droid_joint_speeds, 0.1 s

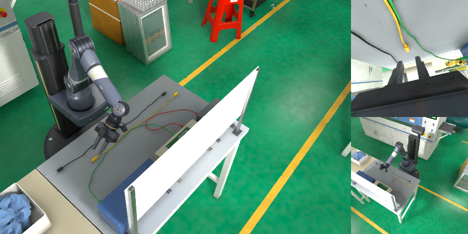R joints 8 30 88 -52 66 105, 494 -228 62, 0 -73 -68, 100 0 -1, 31. Torso joints 309. Base. Camera 1277 -707 1345, -38 53 -76, 76 64 6

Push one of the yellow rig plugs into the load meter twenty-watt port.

[0.08, 0.15, 0.07, -0.14, -0.16, 0.15, 0.72, 0.000, 0.000, 0.000, 0.00]
